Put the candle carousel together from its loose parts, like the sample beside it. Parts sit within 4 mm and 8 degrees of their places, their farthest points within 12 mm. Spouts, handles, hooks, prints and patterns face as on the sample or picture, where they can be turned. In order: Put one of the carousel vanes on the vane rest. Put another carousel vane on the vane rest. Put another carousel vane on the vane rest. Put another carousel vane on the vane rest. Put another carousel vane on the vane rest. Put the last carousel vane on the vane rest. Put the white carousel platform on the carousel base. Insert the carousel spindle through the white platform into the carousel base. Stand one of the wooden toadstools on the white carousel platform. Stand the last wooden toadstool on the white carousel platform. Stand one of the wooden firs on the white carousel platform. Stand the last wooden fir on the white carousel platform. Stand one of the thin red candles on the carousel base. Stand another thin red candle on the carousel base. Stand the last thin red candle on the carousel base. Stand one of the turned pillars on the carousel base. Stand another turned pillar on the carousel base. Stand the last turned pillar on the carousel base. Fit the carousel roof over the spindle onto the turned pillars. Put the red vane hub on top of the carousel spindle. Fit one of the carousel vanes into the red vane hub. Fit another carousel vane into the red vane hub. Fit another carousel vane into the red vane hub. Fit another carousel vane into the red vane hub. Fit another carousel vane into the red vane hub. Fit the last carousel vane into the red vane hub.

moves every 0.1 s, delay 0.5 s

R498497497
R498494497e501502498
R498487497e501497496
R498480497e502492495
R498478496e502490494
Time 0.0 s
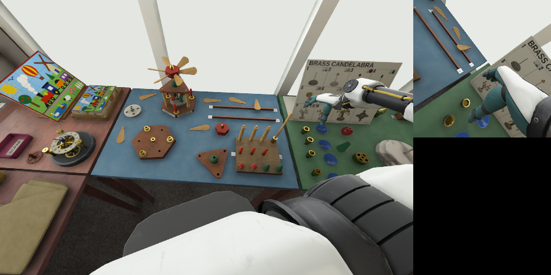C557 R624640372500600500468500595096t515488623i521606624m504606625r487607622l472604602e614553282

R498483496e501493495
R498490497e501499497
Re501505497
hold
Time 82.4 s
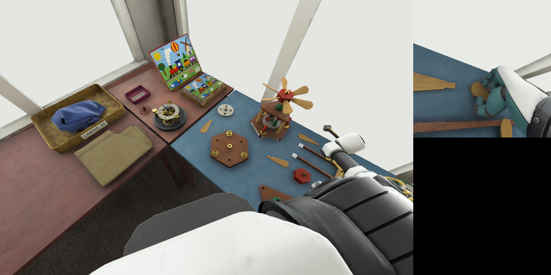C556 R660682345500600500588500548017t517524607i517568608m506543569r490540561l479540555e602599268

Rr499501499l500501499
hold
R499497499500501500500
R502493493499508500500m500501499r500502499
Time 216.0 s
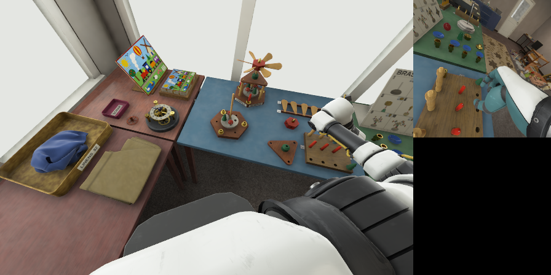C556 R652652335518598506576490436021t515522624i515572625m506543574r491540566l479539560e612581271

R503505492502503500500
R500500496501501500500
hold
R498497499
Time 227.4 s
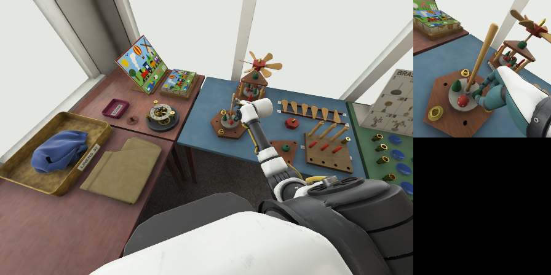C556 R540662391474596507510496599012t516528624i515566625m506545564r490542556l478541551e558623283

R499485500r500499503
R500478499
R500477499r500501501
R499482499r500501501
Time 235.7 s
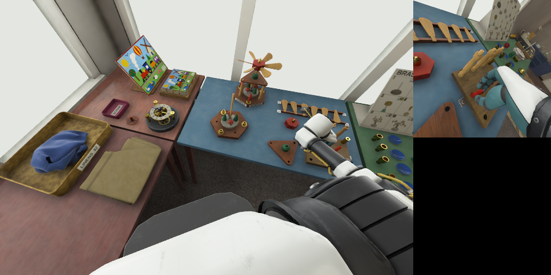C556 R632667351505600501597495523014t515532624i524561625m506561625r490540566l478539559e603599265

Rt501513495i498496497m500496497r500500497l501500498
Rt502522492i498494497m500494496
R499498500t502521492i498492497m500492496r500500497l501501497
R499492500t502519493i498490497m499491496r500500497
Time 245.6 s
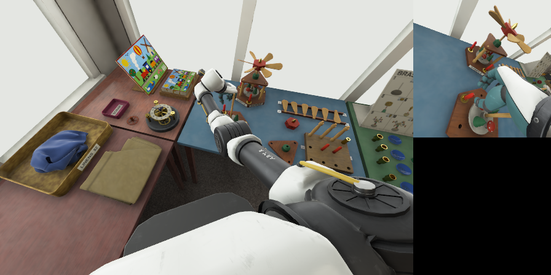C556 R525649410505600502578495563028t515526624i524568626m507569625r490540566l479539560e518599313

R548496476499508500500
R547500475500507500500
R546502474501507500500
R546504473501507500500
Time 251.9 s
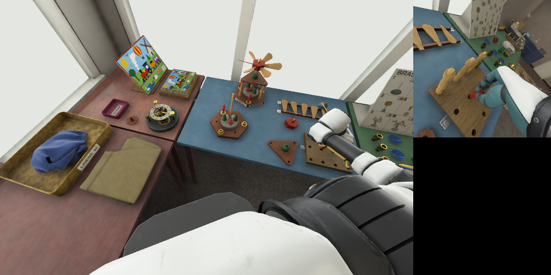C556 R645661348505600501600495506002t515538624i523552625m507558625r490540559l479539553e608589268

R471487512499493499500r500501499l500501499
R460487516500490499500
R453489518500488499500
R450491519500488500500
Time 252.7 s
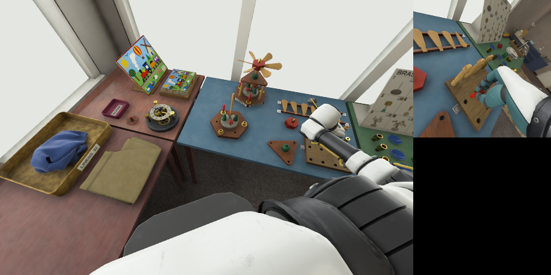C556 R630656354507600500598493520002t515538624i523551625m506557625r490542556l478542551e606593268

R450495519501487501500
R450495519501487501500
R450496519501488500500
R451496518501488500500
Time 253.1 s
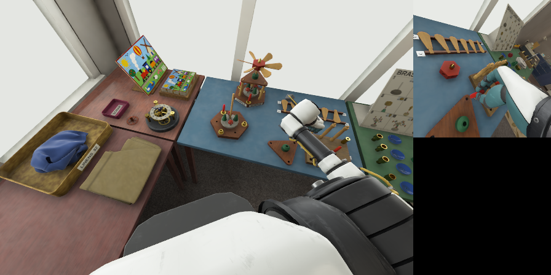C556 R611654361506600502593494536002t515538624i523551625m506557625r490542556l478542551e598603270

R451497518501488500500
R451498519501487500500
R451500520500488501500
R455502519499489500500t500518493i498492497m500487493r500501500
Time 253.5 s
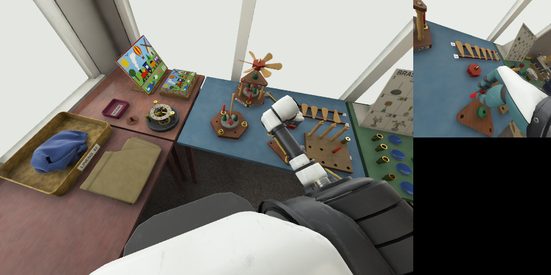C556 R587652371504600504584494555002t515538624i523551625m506557625r490542556l478542551e577618276

R460505518499490500500
R470507515499493500500
R480508511499496500500
R488507507499497501500
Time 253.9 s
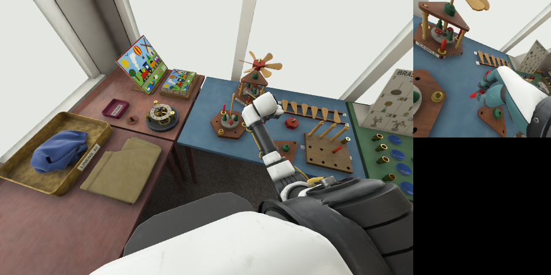C556 R567652380503600505572494569002t515538624i523551625m506557625r490542556l478542551e558624282

R493504504
R496501502500499500500
hold
hold
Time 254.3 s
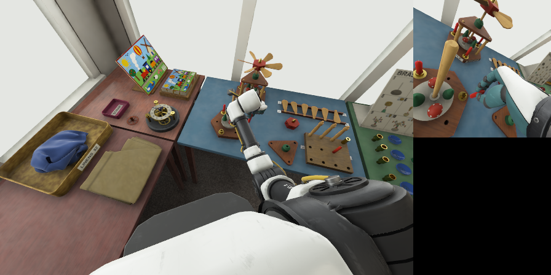C556 R555654386503600504565495576002t515537624i523551625m508558625r490543556l478542551e548624286

hold
hold
hold
R501498498
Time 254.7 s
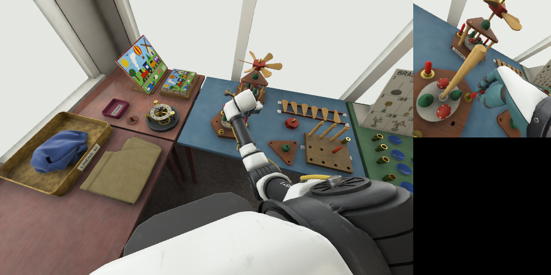C556 R552657388502600503563496578002t515537624i523551625m508558625r490543556l478542551e544623288

hold
hold
hold
Rt502519493i498494497
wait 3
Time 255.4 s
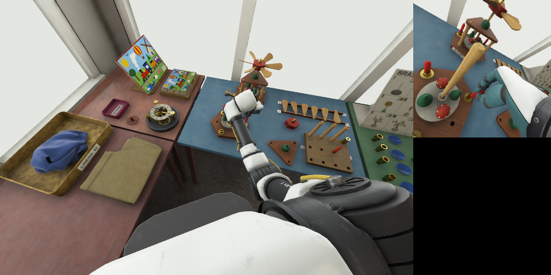C556 R552657388502600503563496578002t515537624i523551625m508558625r490543556l478542551e544623288

hold
hold
hold
R498501500
R497504500499500499500
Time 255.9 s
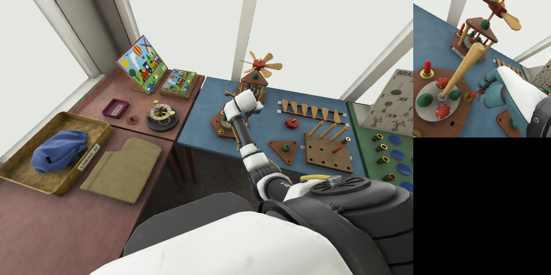C556 R552657388502600503563496578002t515537624i523551625m508558625r490543556l478542551e544623288

R498505500
R499505499
R500505499
R500505498
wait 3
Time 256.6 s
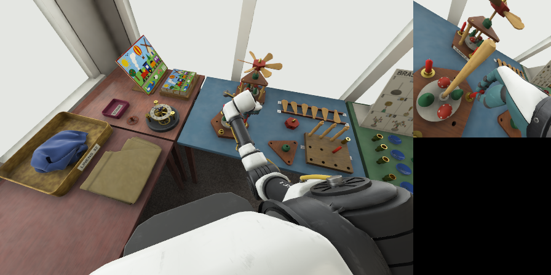C556 R552658388503600502563497578002t515537624i523551625m508558625r490543556l478542551e543623288

R499500499
R499496499t503519493i499495498m498486493
R499492499
R499489499
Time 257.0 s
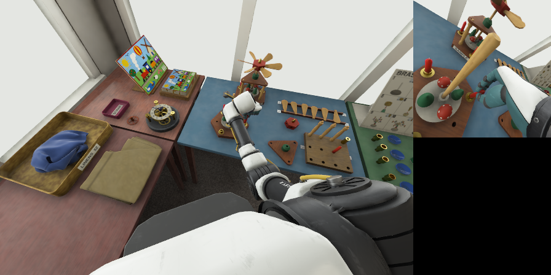C556 R552659389503600503563496578002t515537624i523551625m508558625r490543556l478542551e543623289

hold
R499495499
Rt501519493m498485492
hold
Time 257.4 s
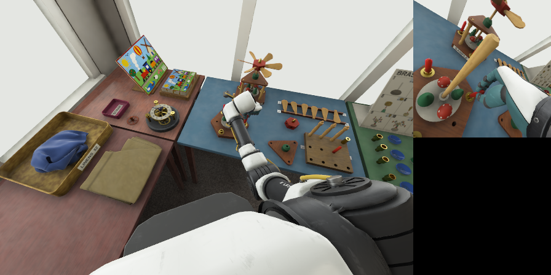C556 R552659388503600502563497578002t515537624i523551625m507558625r490543556l478542551e543623288

hold
R500503498
R501507498500500501500
R500508498
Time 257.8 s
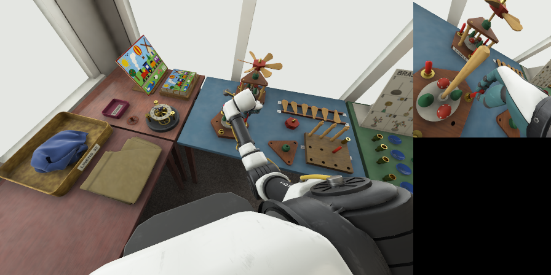C556 R552656388503600502563497578002t516537624i524552625m507557625r490543556l478542551e543623289

R500507499
hold
hold
hold
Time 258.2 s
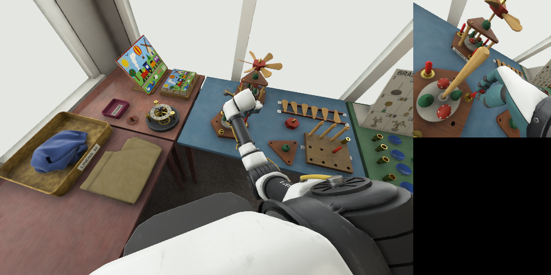C556 R552658388503600502563497578002t516538624i524552625m506557625r490543556l478542551e544623288

R499506498
R499512497
R499511497
Rt500518493m499486493
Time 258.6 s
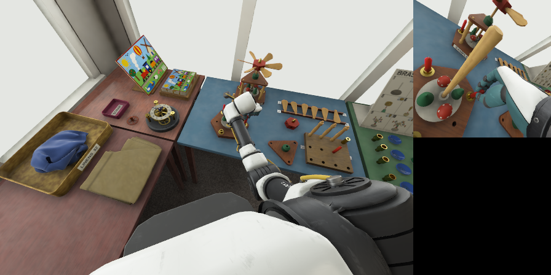C556 R552660388502600502563497578002t516538624i524552625m506557625r490543556l478542551e544623288

hold
hold
hold
R500501498
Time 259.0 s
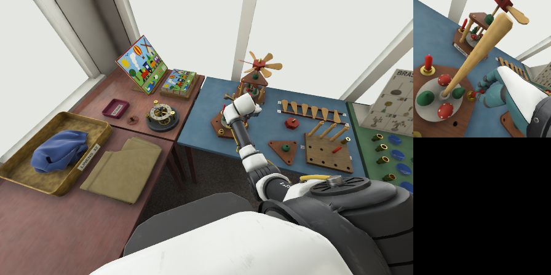C556 R552663388502600502563497578002t516538624i524552625m506557625r490543556l478542551e544623288

R500498499t500514495i499496498m501490495
Rt500505499i500498500m501497499
Rt500499500i500501500m500501500
Rt500497500i500503500m499503500
Rt500495500i500505500m499504500
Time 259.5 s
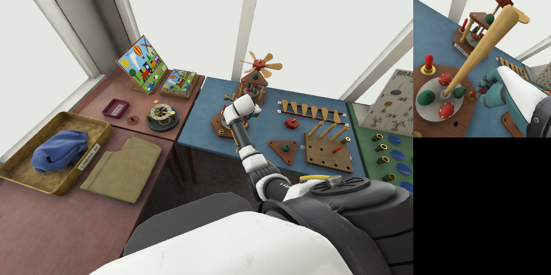C556 R552663388502600503563497578001t515538624i524551625m504556625r490543556l478542551e544623288

Rt500488500i500516500m500512500r500498503l500498504
Rt499490500i500518500m501512500r500497504l500499503
Rt499494500i499511500m502506500r500499505l501498506
Ri500502500m502500500r500499503l501500503
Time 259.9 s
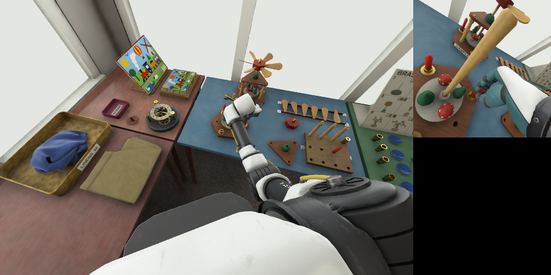C556 R552662388502600502563497578003t516537624i524552625m505558625r490543556l478542551e544623288

Ri500498500m501498500l500500503
R499496499r500500502l500500502
R499488499r500500502
R499479499r500500502
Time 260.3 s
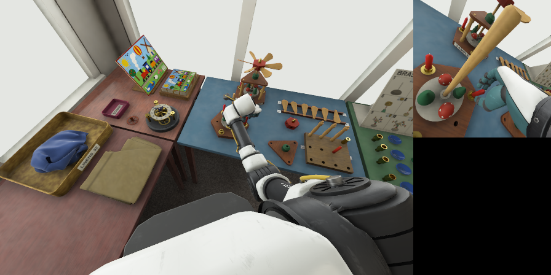C556 R552663388502600502563497578029t515526624i524569625m505570625r490541559l478540554e543623287

R500476499r500500502l501500501
R500480499r500500502
R499487499r500500502
Rl500499501
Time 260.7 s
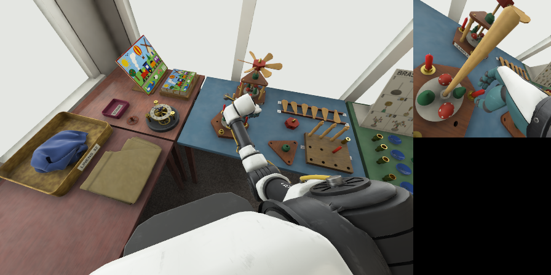C556 R552662388502600502563497578028t515525624i524568625m506568625r490540562l478540558e544623288

hold
hold
R514493492500504500500
R529487486500508499500
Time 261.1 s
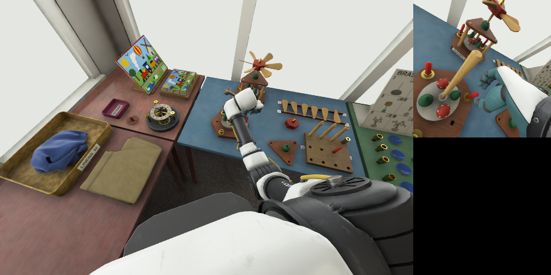C556 R552654388502600502563497578028t515525624i524568625m506568625r490540565l479540559e544623289

R541487482500511499500
R546491479500513500500
R549495478499514499500
R548497479499514499500
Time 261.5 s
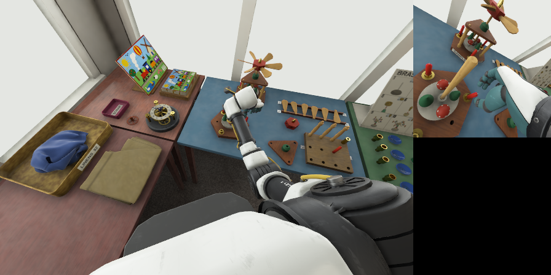C556 R552653388502600502563497577028t515525624i524568625m506568625r490540566l479539560e546623288

R548498479499514499500
R549499478499513499500
R549499478499513498500
R548499479499514498500
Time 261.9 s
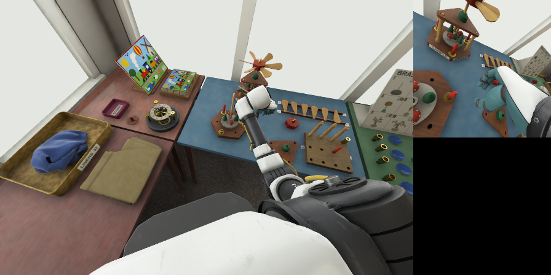C556 R570649380503600501576497565028t515525624i524568625m506568625r490540566l479539560e562621284

R549500479499514498500
R549500479499514498500
R548500479499513498500
R548500480499513498500
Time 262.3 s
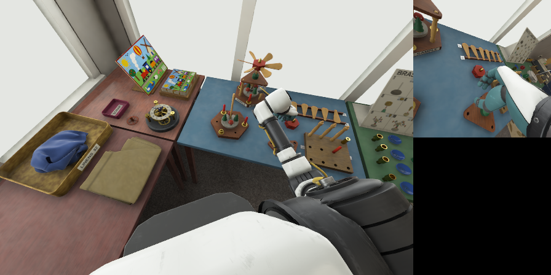C556 R589650372504600499586497551028t515525624i524568625m506568625r490540566l479539560e576617280

R550500481499514498500
R550500481500514499500
R550501481501513499500
R549501482501512499500
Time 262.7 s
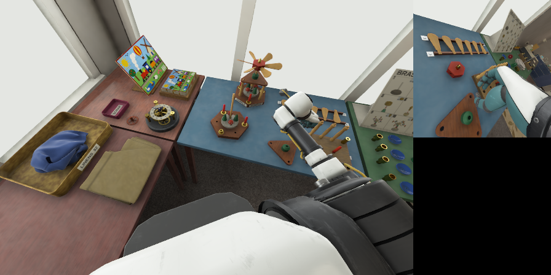C556 R613650361506600497595495530028t515525624i524568625m506568625r490540566l479539560e596604273

R546504482502512500500
R542506483503511500500
R531508486503508500500
R521508489502505500500
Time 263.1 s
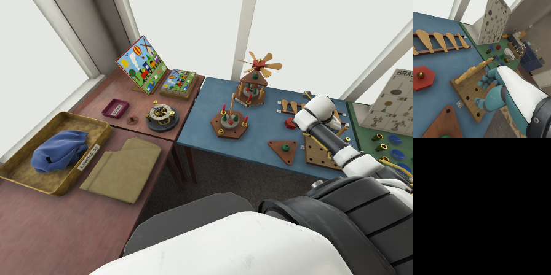C556 R631651354507600495599494513028t515525624i524568625m506568625r490540566l479539560e605593272

R511506492502503500500
R506504494501502500500
R503501497501501500500
hold
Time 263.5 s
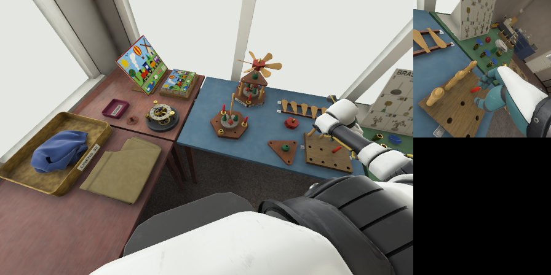C556 R651654347506600497600494495028t515525624i524568625m506568625r490540566l479539560e610584271

hold
R498498499
hold
hold
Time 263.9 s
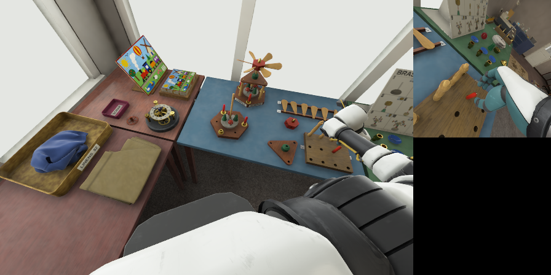C556 R658658343505600499599495489028t515525624i524568625m506568625r490540566l479539560e610585271

hold
hold
R498497499
hold
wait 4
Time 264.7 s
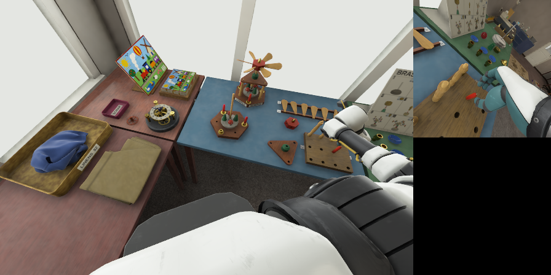C556 R659658343505600500599495489028t515525624i524568625m506568625r490540566l479539560e610585270

hold
R499507499
R498516500
R497519500
R498515500
R498508499
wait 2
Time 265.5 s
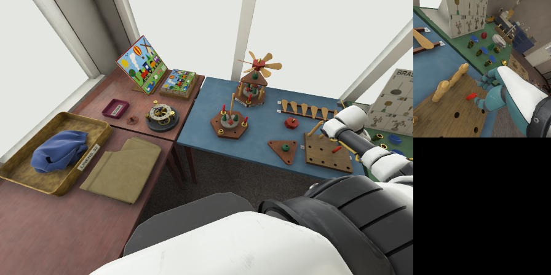C556 R659659343505600500599495489028t515525624i524568625m506568625r490540566l479539560e609587271

Rt500505500i500496500m500495500
hold
Rt500505500i500496500m500495500
Rt500504500i500496500m500495500
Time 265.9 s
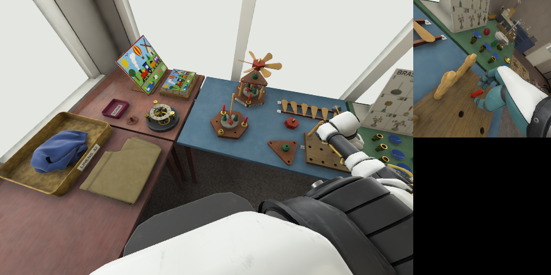C556 R658667343505600499599495489028t515525624i524568625m506568625r490540566l479539560e603595272

Rt500504500i500496500m500495500
Rt500504500i500496500m500495500
Rt500504500i500496500m500495500
Rt500504500i500496500m500495500
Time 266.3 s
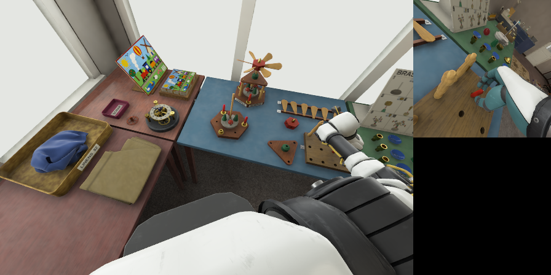C556 R658667343505600500599495489020t515529624i524565625m506564625r490540566l479539560e603595272

Rt500505500i500495500m500495500
Rt500500499i500495500m500500499
Rt500503499i500499500m500498499
Rt501511496i499497498m500495497r500500499l500500499
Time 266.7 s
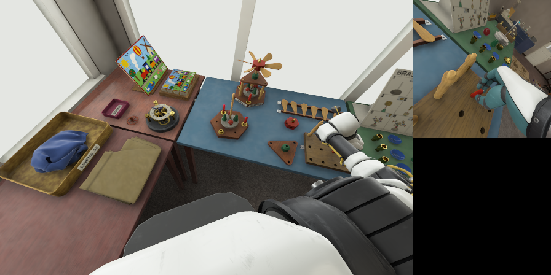C556 R658667343505600500599495489010t515534624i524560625m506558625r490540566l479539560e603595272

Rt502518494i498495497m499492496r500500497l501500497
Ri498494497
R499497499i498493498m499492497r500500497l501501497
R499492499r500500497l501501497
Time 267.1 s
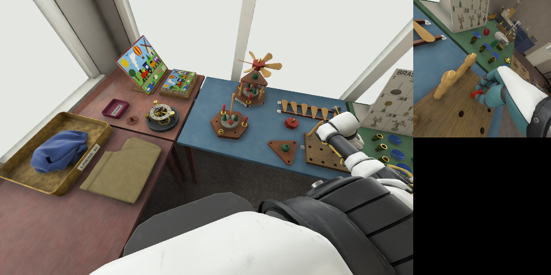C556 R658666343505600500599495489007t515534625i524556626m506556625r490540566l479539560e603595272

R499486500t501514495
R499484500r500500497l500500498
R499485499
R498490499r500501497l500500498
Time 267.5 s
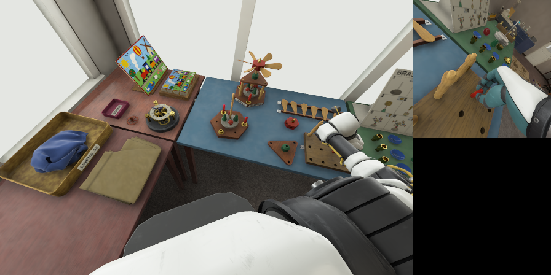C556 R658667343505600500599495489004t515537624i524557625m506555625r490540563l479539557e603595272

hold
hold
Rr499501498l500501499
R497496500499499500500
